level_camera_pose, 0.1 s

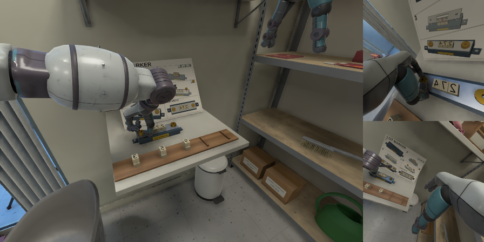R 266 26 426, 0 100 0, -30 0 96, 119, tips 21 -14 152, 30 130 154, 6 130 155. L -166 368 517, 0 100 0, 92 0 -38, 8, tips 24 -37 133, 27 -76 135, 9 -54 82. Camera 397, 0 51 86, 100 0 0
R567507356500600500470500596119t500500500i500500500m500500500 L459592379500600500592500462008t500500500i500500500m500500500

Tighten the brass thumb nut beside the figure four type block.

L459592380500600500587500451000t502488495i502513494m500499497
